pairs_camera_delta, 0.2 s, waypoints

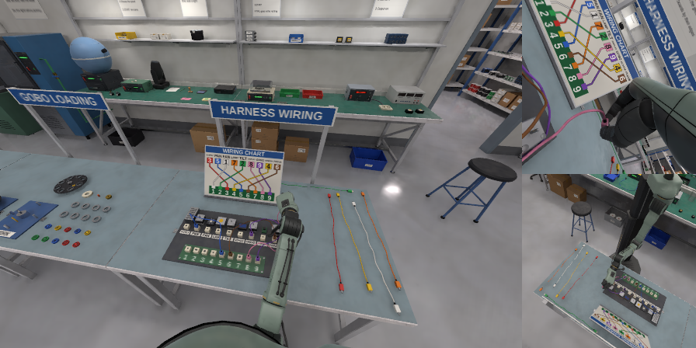R 135 164 907, 36 32 87, -29 -85 43, 2, tips 18 42 148, 21 71 150, 8 54 76, -14 52 67. Base. Head -33 41. Camera 1662, 0 -75 -66

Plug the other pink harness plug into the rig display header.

position x=-64 y=+23 z=-35 rotation rx=-4.1 ry=-1.6 rz=+23.5 grip=-2 thumb thumb_x=+2 thumb_y=+15 thumb_z=-5 index index_x=+2 index_y=-14 index_z=-5 middle middle_x=+0 middle_y=+0 middle_z=+1 ring ring_x=+0 ring_y=-1 ring_z=+1 | base forward=+0 left=+0 turn_left=+0.0 | head pan=-0.1 tilt=+0.0
